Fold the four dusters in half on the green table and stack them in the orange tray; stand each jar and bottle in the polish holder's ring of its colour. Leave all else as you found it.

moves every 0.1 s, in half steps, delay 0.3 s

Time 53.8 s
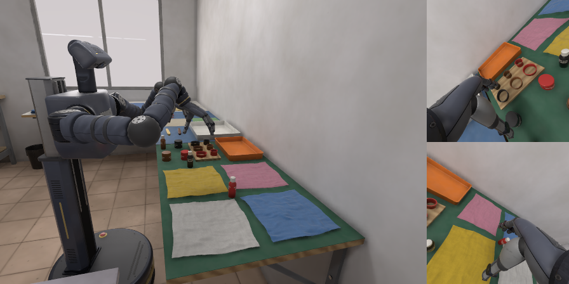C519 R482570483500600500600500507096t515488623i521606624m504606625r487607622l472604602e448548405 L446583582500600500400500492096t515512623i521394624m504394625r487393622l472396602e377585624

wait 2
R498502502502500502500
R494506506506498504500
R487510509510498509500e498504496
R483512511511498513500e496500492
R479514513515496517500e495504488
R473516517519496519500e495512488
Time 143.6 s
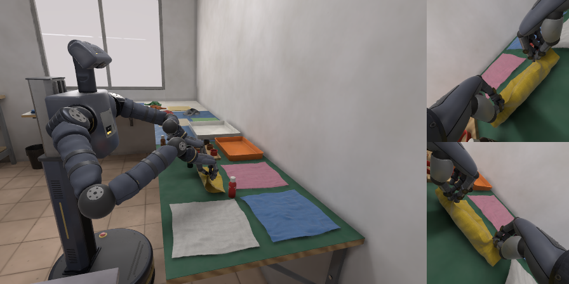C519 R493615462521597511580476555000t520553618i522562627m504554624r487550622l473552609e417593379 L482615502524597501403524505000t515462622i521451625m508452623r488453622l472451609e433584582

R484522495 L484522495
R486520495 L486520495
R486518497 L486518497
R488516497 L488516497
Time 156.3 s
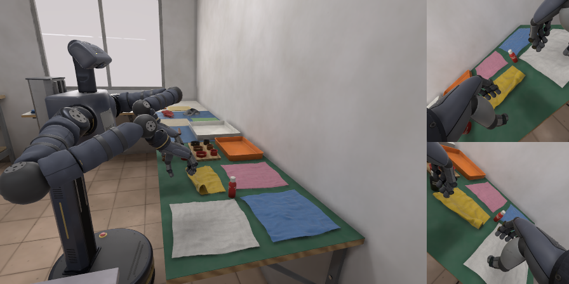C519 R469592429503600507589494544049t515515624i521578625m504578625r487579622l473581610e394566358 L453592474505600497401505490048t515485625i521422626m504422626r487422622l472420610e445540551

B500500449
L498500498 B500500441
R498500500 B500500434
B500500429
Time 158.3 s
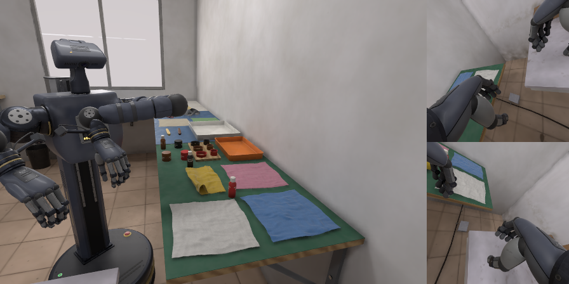C519 R399592365507600503596494473049t515515624i521578625m504578625r487579622l473581610e295566361 L416592409502600494419505558048t515485625i521422626m504422626r487422622l472420610e463540471

R505502496 B556500500
B560500500
B560500500
B557500500
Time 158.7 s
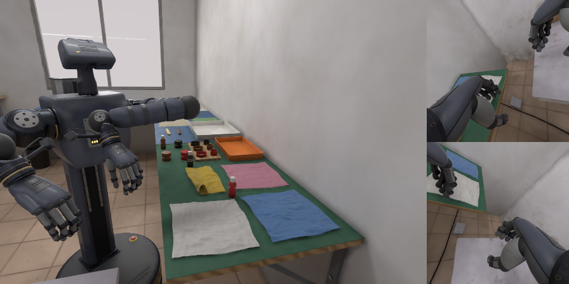C519 R416593351507600503596494473049t515515624i521578625m504578625r487579622l473581610e312566348 L434592396502600494419505558048t515485625i521422626m504422626r487422622l472420610e479540459

B550500500
B541500500
B530500500
B517500500
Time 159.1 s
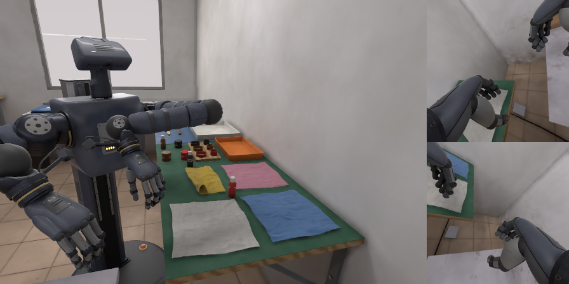C519 R437593336506600503596495473049t515515624i521578625m504578625r487579622l473581610e332566333 L454593380502600494419505558048t515485625i521422626m504422626r487422622l472420610e499540443

B505500503
B499500511
B499500524
B500500538
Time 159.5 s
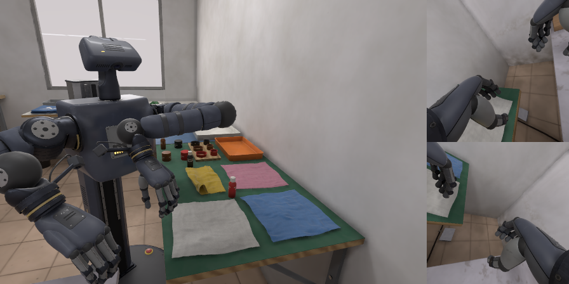C519 R444593331506600503596495473049t515515624i521578625m504578625r487579622l473581610e339566327 L461593376502600494418505558048t515485625i521422626m504422626r487422622l472420610e506540438

R507502500501498502500 L507502500 B500500550
B500500559
R500498504 L500498504 B500500566
B500500571
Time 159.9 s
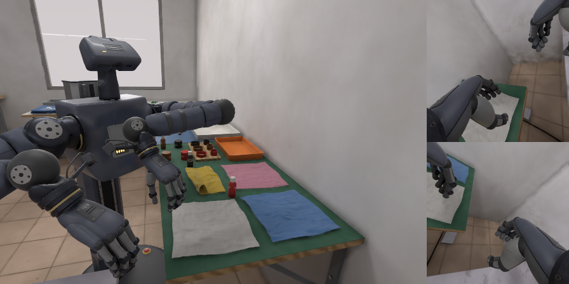C519 R459593338506600504599495487049t515515624i521578625m504578625r487579622l473581610e353566322 L471593385503600494412505547048t515485625i521422626m504422626r487422622l472420610e507540451

R501500502 B500500573
B500500573
B500500571
B500500566
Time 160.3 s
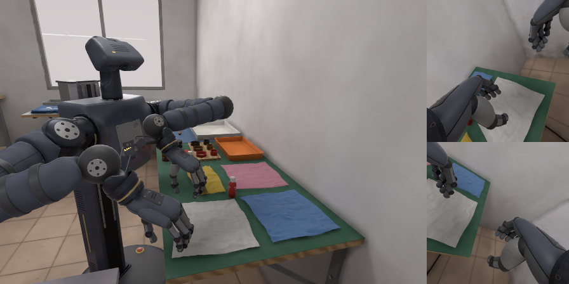C519 R484593355505600506600495508049t515515624i521578625m504578625r487579622l473581610e383566316 L484592404504600495404505527048t515485625i521422626m504422626r487422622l472420610e506540475

B500500559
B500500549
B500500538
L500500498 B500500525
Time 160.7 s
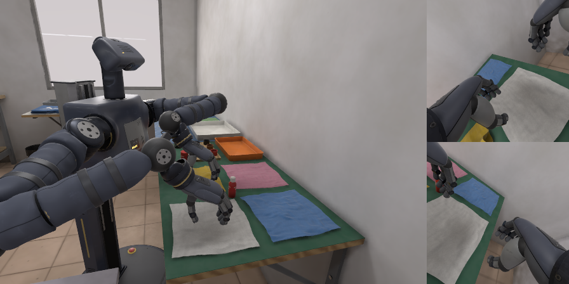C519 R502593375503600506596495528049t515515624i521578625m504578625r487579622l473581610e412566317 L493592422505600496400505507048t515485625i521422626m504422626r487422622l472420610e500540497

R498498496 B500500512
L498500496
hold
hold
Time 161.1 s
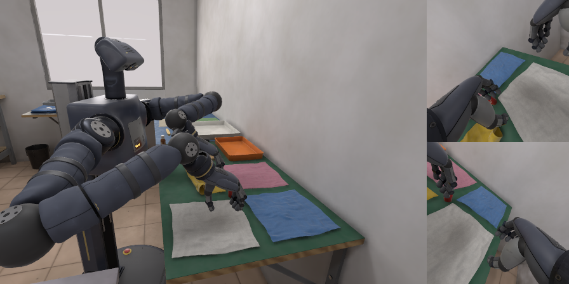C519 R507592382503600506594495534049t515515624i521578625m504578625r487579622l473581610e424566319 L495592429505600496400505501048t515485625i521422626m504422626r487422622l472420610e496540506

hold
R498516502 L498516502
R494532502500502502500 L496532502500498502500
R492542503 L496542502
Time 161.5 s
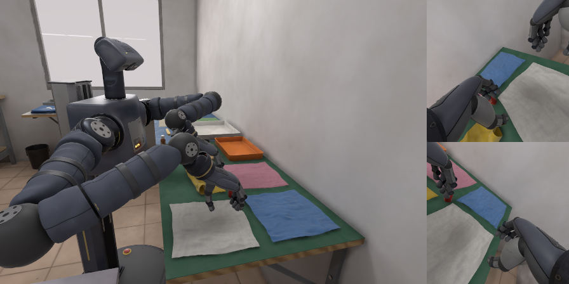C519 R507592381503600507594495534049t515515624i521578625m504578625r487579622l473581610e423566319 L495592428505600496400505501048t515485625i521422626m504422626r487422622l472420610e496540505

R490544503498502502500 L496544502498498502500
R490548503498504502500 L494548502498498502500
R492550503 L496550504498496502500
R492550503500502502500 L496548502e502522498
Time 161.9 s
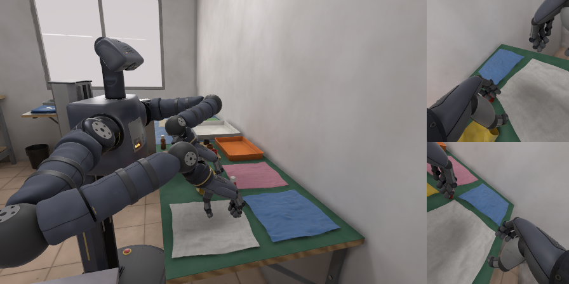C519 R505602382502600506595497532049t515515624i521578625m504578625r487579622l473581610e421566319 L494602428504600496400504500048t515485625i521422626m504422626r487422622l472420610e497545505

R492548503500504502500 L496548502500498502500
R492546503 L496546502500498502500
R494542502498502500500 L496542502
R496538502 L498538500
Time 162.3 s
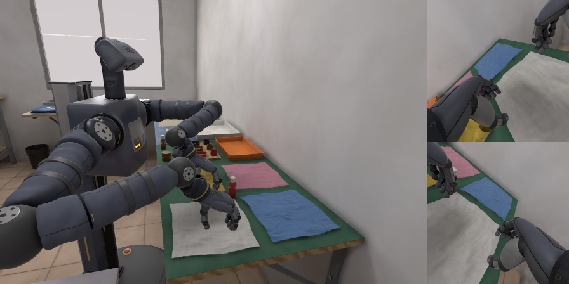C519 R503612382500600506595498530049t515515624i521578625m504578625r487579622l473581610e419567319 L493612429502600495400502498048t515485625i521422626m504422626r487422622l472420610e497551504

R498534502 L498536500
R500530500 L498530500
R500528500 L500526500500498500500
R498522500 L500522500
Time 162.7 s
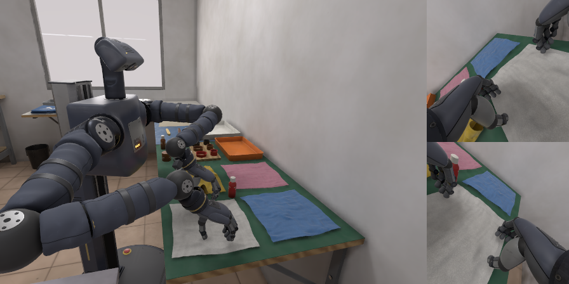C519 R502621383500600505596498529049t515515624i521578625m504578625r487579622l473581610e419569319 L492622429502600495400502497048t515485625i521422626m504422626r487422622l472420610e497557503

R500516500 L500516502
R500510500 L500510502
R500506500 L500506500e500498498
L500504500e500496498
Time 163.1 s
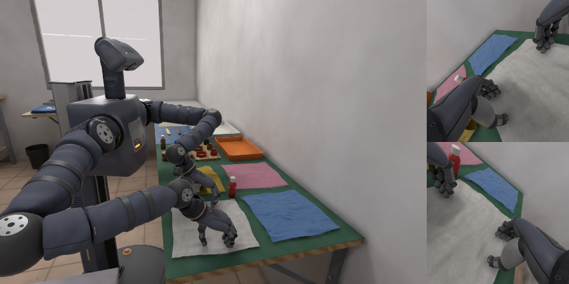C519 R502626383500600505596498529049t515515624i521578625m504578625r487579622l473581610e419571319 L492626429502600495400502496048t515485625i521422626m504422626r487422622l472420610e497560503

R500502500 L500502500
hold
R500502500500500502500
L500502500
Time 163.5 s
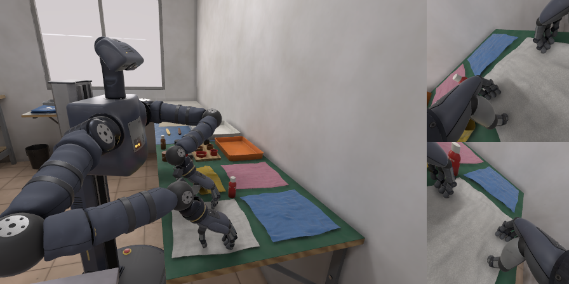C519 R502627383500600505596498529049t515515624i521578625m504578625r487579622l473581610e419571319 L492627429502600495400502496048t515485625i521422626m504422626r487422622l472420610e497560503

hold
Lt501500500m500499500
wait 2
R500502500500500496500
R498502500498500494500
Rt500501500
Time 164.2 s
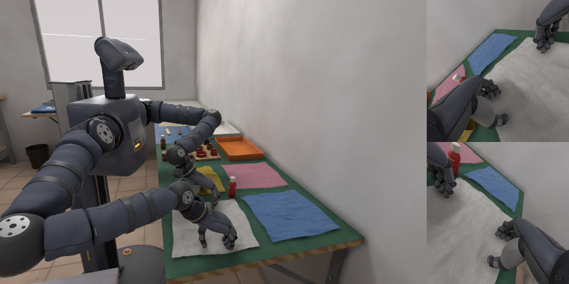C519 R502627383500600505596499529049t515515624i521578625m504578625r487579622l473581610e419571319 L492627429502600495400501496048t515484624i521422626m504422625r487422622l472420610e497560503

Lt501501500
hold
Rt500505500i500495500m500495500r500495500l500497500 Lt500495500i500506500m500505500r500505500l500503500
hold
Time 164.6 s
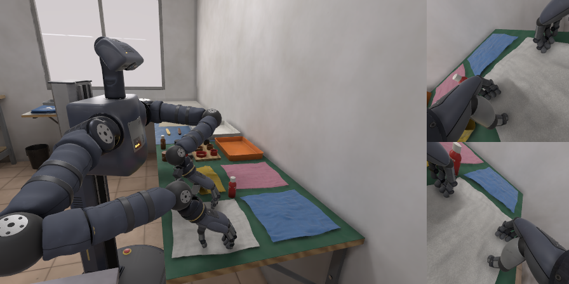C519 R502626383502600504596497529048t515516624i521578625m504578625r487579622l473581610e419571319 L492627429502600495400502496048t515484624i521422626m504422625r487422622l472420610e497560503

Rm500495500r500495500l500497500 Li500506500m500505500r500505500
Rt500505500i500496500m500495500r500495500l500497500 Lt500495500i500507500m500506500r500506500l500503500
Rt500505500i500496500m500495500r500494500l500497500 Lt500495500i500506500m500506500r500506500
Ri500496500m500495500r500494500l500497500 Li500507500m500506500r500506500l500503500
Rt500506500i500496500m500495500r500494500l500497500 L502502500500500502500t500494500i500507500m500506500r500506500l500503500
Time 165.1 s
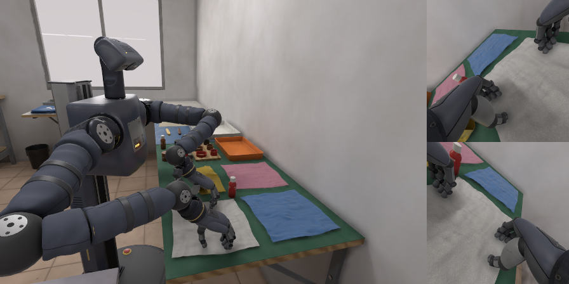C519 R502626383502600504596497529041t515517624i521573625m504573625r487573622l473577610e419571319 L492627429502600495400502496039t515482625i521429626m504426626r487428622l472423610e497560503

Rt500502500i500496500m500495500r500494500l500497500 Lt500494500i500507500m500506500r500506500l500504500
Ri500496501m500495500r500494500l500496500 Lt500494499i500507499m500507499r500506500l500504500
Ri500496500m500495500r500494500l500496500 Lt500494500i500507500m500502499r500506500l500504500
Ri500495500m500495500r500494500l500496500 Lt500495500i500506500r500506500l500505500
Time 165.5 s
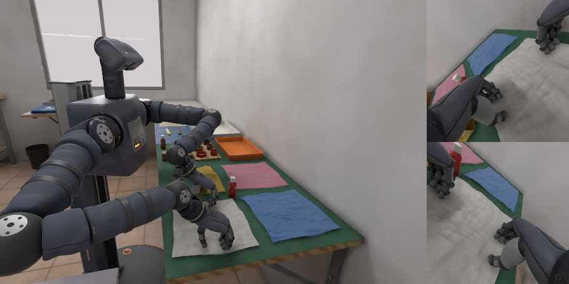C519 R502626383502600504596497529035t515517625i521568625m504566625r487566622l473574610e419571319 L493626429501600495400501496027t515476625i521438626m504430626r487435622l472427610e497560503

Ri500494500m500495500r500494500l500495500 Lt500496500i500505500r500506500l500506500
Ri500495500m500495500r500494500l500495500 Lt500495500i500507499r500506500l501506499
Ri500495500m500495500r500494500l500494500 Lt500494500i500506499r500506500l501506499
Ri500494500m500495500r500494500l500494500 Li500506499r500506499l500506500
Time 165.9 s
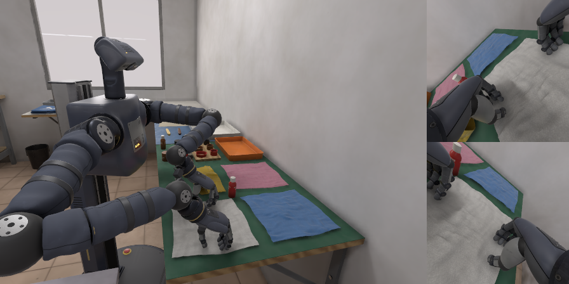C519 R502626383502600504596497529030t515517625i521562625m504560625r487559622l472569610e419571319 L492627429501600495400501496017t515471625i521445626m504431625r487443622l472433610e497560503

Ri500495500m500495500r500494500l500494500 Lt500493499r500506499
Ri500494500m500495500r500494499l500494500 Lt500492499r500505500l500504500
Ri500494500m500494500l500494500 Lt500492499l500506500
Ri500494499m500494499l500494500 Lt500494500l500506500
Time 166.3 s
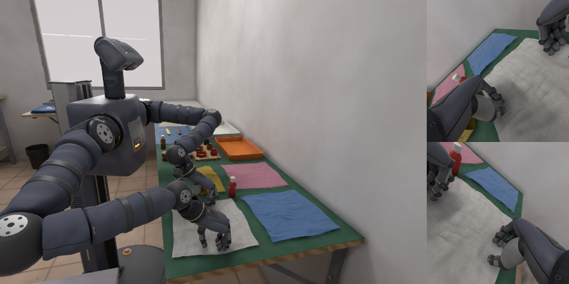C519 R502626383502600504596497529023t515517625i521556626m504554626r487551622l472561610e419571319 L492627429501600495400501497011t515467625i521452625m504432625r487450621l472440609e497560503

Ri500494498l501494500 Lt500493499l500505500
Rt502525495i499491496m500496497l501493499 Lt500492499l501506500
Rt504541487i498484492m501493495 Lt500491499
Rt506552478i498479489m501490494
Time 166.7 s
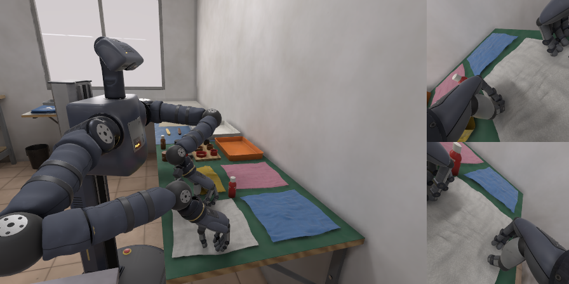C519 R502626383502600504596497529016t515517625i521549625m504548625r487547621l472554610e419571319 L492626429501600495400501496006t515463626i522452625m504432625r487453622l472446609e497560503

Rt499500502i501503502m500501502l500499500 Lt502480493i498510496m500505499r500496500l500497500
Rt500498503 Lt505464482i497519491m500510497l500497500
Rt500499503 Lt508454470i496526485m500513495
Rt500504501 Lt509459472
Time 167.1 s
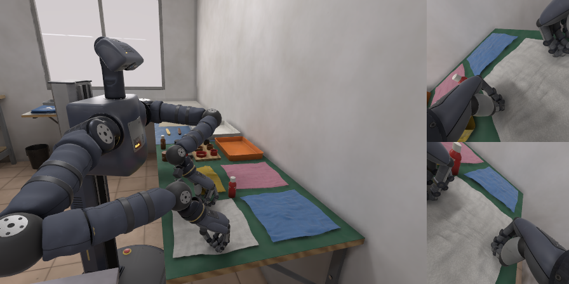C519 R502627383502600504596497529000t515537622i521547625m505544624r487547621l473549609e419571319 L492627429501600495400501496000t513458625i521451625m504434625r487451622l473449609e497560503

Lt510469478i497520488m501507497
Rt500506500 Lt510473481m501508497r500501500
Rt500506500 Lt510474482
Rt500507499
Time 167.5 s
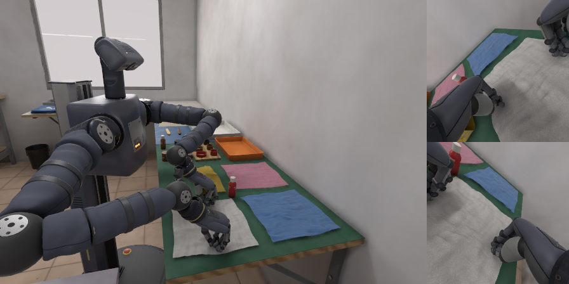C519 R502626383502600504596497529000t515537625i522548625m504546625r487547621l472549609e419571319 L492627429501600495400501496000t510442618i520460621m503437624r487449622l473448610e497560503

Rt500509499
R502504500t501513496i499493498m500498499
Rt503530487i497484493m500493496
Rt506543474i496476487m501488493
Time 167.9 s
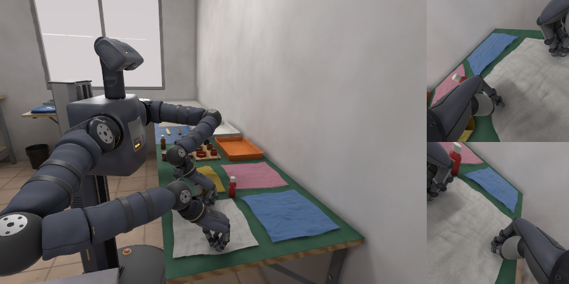C519 R502626383502600504596497529000t515539626i522549625m504547625r487547621l472549609e418571319 L492627429501600495400501496000t510443618i520460622m504437624r487450622l473448610e497560503

Rt507544471i495474486
Rt508541473
Rt508538474m502488493
hold
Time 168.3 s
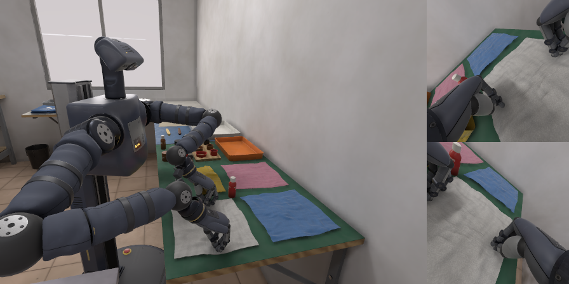C519 R502627383502600504596497529000t513547623i522548625m504546625r487547621l472549609e419571319 L493627429501600495400501496000t510443618i520460622m504437624r487450622l473448610e497560503

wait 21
Rt508537475
hold
hold
hold
hold
hold
hold
hold
R500498500 L500496500
R500494500 L500492500
R500490500m502488493 L500490500
R500488500 L500488500
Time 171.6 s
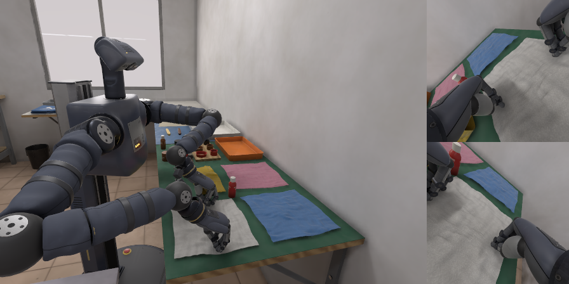C519 R502627383502600504596497529000t513548623i522547624m503546625r487547621l472549609e419571319 L492626429501600495400501496000t510443618i520460622m504437624r487450622l473448610e497560503

R500486500 L500488502
R500486500 L500488502
R500488500t501495501i500504501m500504500r500503500l500504500 L498490500
R500492502t501494501 L498492500t509476484i499511493m501508497r500499500
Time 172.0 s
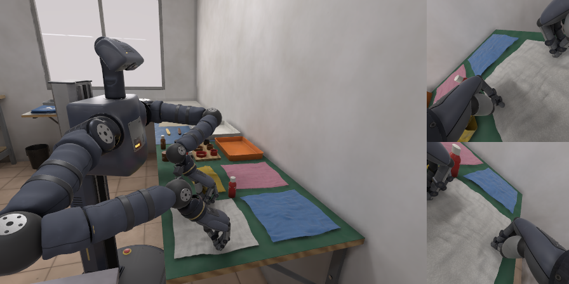C519 R502624382502600504596497529000t513548623i522547624m504546625r487547621l472549609e418570319 L493624429501600495400501496000t510443618i520460622m504437624r487450622l473448610e497558503

R500496502t500494501i500503501m500504501 Lt507483491i500507494m501505498
Rt500505497i500496498m499500500 L502498500t506490497i501503497m500503500
Rt500502499i500497500m499501501 Lt505498502i502499499m500501501
Rt500501499 L500500500t504506505i502494501m500499501
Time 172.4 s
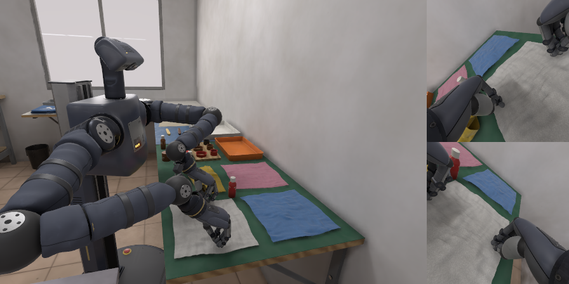C519 R502622383502600504596497529000t514545623i522552626m504549625r487550621l472553609e419569319 L492622429501600495400501496000t510442618i520459621m504436624r487449622l473448610e497558503

R500500500t500499500i500499500m500502501r500501501l500501500 Lt501512505i501493501m500498500r500499500l500499500
R500502500t499489502i501507502m499511502r500511502l498509502 L498502498500498500500t501521506i501487503m500492501r499490502l498490502
R502504500t499469503i502526503m499530503r499525503l497524503 L498504498500496498500t500533506i503470505m500483501r499473502l497476502
R502504500502500502500t500458501i500539501m499538501r500534501l500532501 L498504498502496498500t499543504i502456503m500480501r499463500l500465499
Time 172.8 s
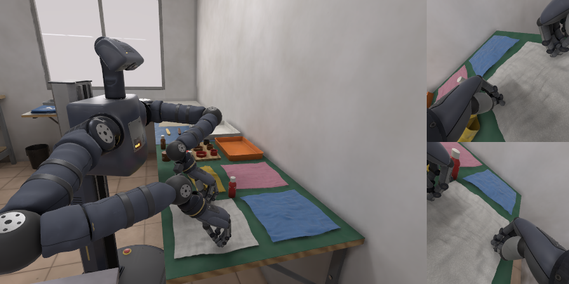C519 R502622383502600504596497529000t514545622i523552626m503549625r487550621l472553609e419569319 L493622429501600495400501496000t512445622i522455621m504434625r487449622l473447610e497558503

Rt501465499i501534499m501528499r501532498l502530497 L498504498502496500500t501539500i500465500m500480499r501472499l501470497
R500502500t501480498i498520497m502517498l503517496 Li498478498l501482496
Ri498507498m502508498l501510497 Lt503513498i497492499r501492498l502492497
R500502500t500498500i497502499 L500502502
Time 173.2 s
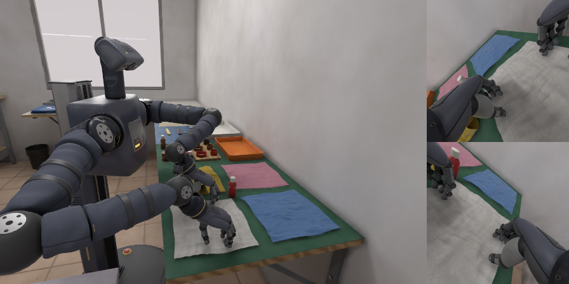C519 R502623383501600505596497529063t514508625i524586628m502585627r487583624l471584611e419570319 L492623429502600496400502493057t511486627i525415625m503414626r486415623l471414610e497558501

R500502500r500501500l500503499 Li499499501
Rt501500501i498499499 L500502500i499500501l500500501
R500502500
Lt501500499i499501501l499500500
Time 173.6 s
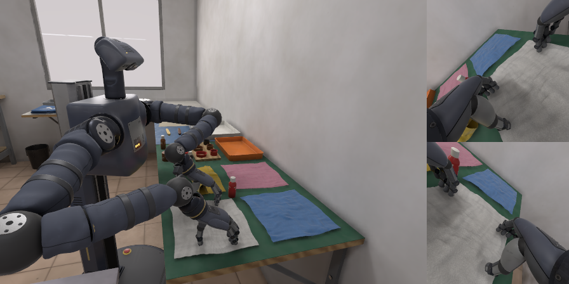C519 R502624383501600505596497529077t514501624i522593626m504593626r488592621l472594607e419570319 L492624429502600496400501493077t514499626i522407624m503407625r487407621l473406607e497559501

L500502500l500499500
hold
R500502500
hold
